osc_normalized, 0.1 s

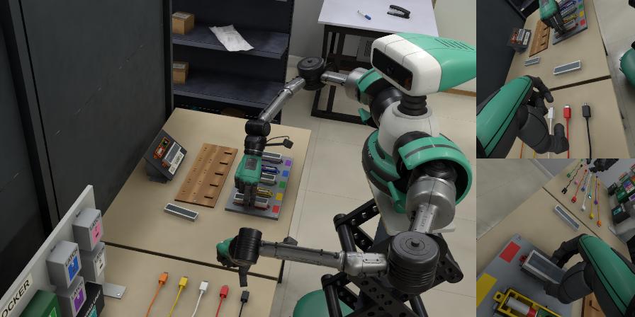R 435 -80 876, 2 4 -100, 24 97 4, 29, tips 15 25 124, 22 68 125, 6 68 124, -10 43 56, -22 41 51. L 491 311 959, 0 0 -100, -17 98 0, 25, tips 16 -19 106, 16 -74 108, 7 -44 74, -10 -40 66, -21 -39 59. Base. Camera 578 1225 1946, -6 -82 -57, -100 3 6

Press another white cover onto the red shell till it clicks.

[0.000, 0.000, 0.000, 0.000, 0.000, 0.000, 0.35, -0.001, -0.006, 0.001, 0.000, 0.000, 0.000, 0.000, 0.000, 0.000, 0.000, 0.000, 0.000, 0.000, 0.000, 0.000, 0.000, 0.000, 0.000, 0.000, 0.000, 0.000, 0.48, 0.000, 0.000, 0.000, 0.000, 0.000, 0.000, 0.000, 0.000, 0.000, 0.000, 0.000, 0.000, 0.000, 0.000, 0.000, 0.000, 0.000, 0.000]
